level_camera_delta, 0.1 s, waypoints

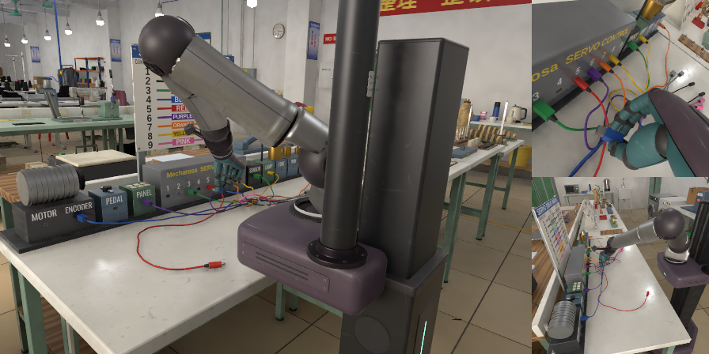R -124 318 1095, -17 98 8, 46 0 89, 11, tips 15 35 124, 24 60 125, 7 61 125, -10 43 56, -22 42 51. Base. Camera 403, 1 25 97, 100 -4 0

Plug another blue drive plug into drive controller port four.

R498499508501515499489t502518494i499491497m499492497r499500500l501499501 B500500500
